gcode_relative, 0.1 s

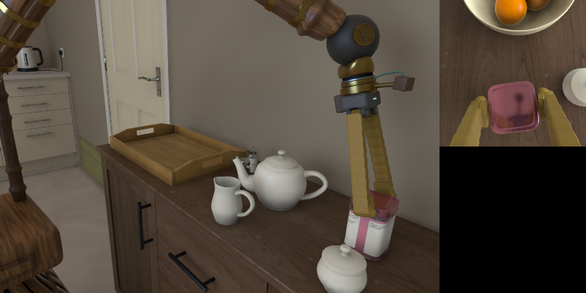R 869 614 116, 30 -1 -95, -3 -100 0, 80. Camera 1046 -18 416, -67 67 -32, 71 71 2

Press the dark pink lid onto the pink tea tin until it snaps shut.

G91 G1 X0.1 Y0.0 Z2.5 A0.0 B0.0 C0.0 S65.0
